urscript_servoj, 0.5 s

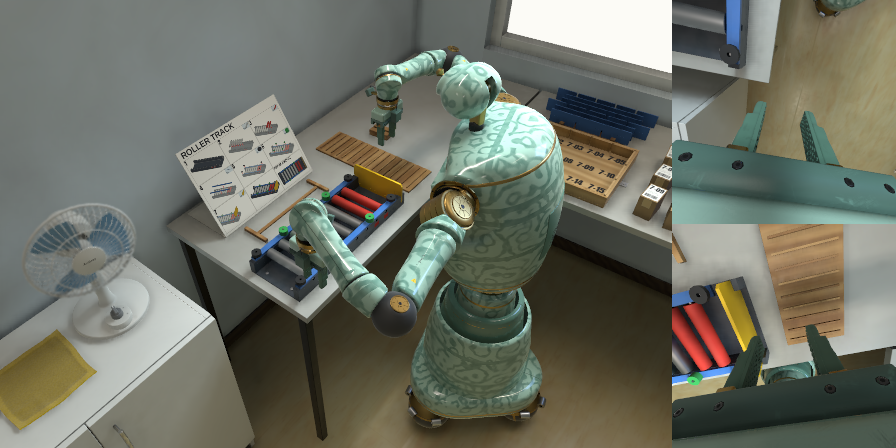R joints 108 49 -83 121 -122 120 45, 434 -191 975, 1 1 -100, -22 -98 -1, 50. L joints 142 95 -113 124 -132 132 -123, 360 439 973, 1 0 -100, -97 25 -1, 41. Torso joints 236. Base. Camera -135 1190 1998, 36 -63 -69, -89 -45 -5
servoj([1.8844, 0.8489, -1.4418, 2.1149, -2.1338, 2.1029, 0.7836]) # right
rq_move(139) # right
servoj([2.4720, 1.6597, -1.9740, 2.1622, -2.3048, 2.3020, -2.1404]) # left
rq_move(159) # left
set_torso([0.236])
set_base([0.000, 0.000, 0.0000])

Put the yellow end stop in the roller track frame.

servoj([1.9781, 1.0471, -1.4492, 2.1693, -2.0952, 2.1812, 0.6058]) # right
servoj([2.4719, 1.6589, -1.9741, 2.1619, -2.3055, 2.3021, -2.1402]) # left
set_base([0.000, 0.000, 0.0003])
